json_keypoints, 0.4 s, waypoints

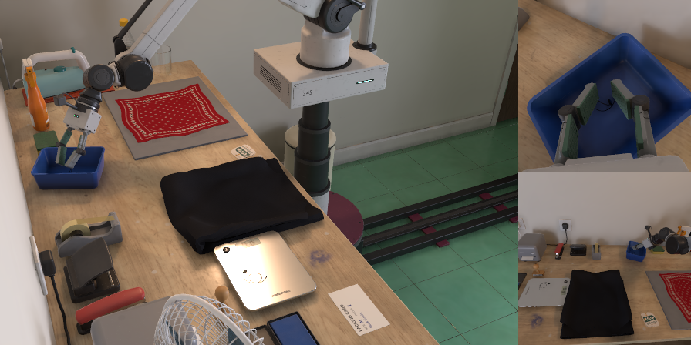R 252 -926 940, 44 -55 -71, -78 -62 0, 20. Camera 1680 -1011 1825, -75 35 -56, 41 91 1
{"arm": {"points": [198.8, -860.2, 1024.9, 267.2, -913.8, 939.8, 236.2, -938.5, 939.7]}}

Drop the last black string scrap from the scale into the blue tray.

{"arm": {"points": [237.9, -839.5, 1087.5, 308.7, -890.2, 1002.6, 278.8, -916.3, 1002.5]}}
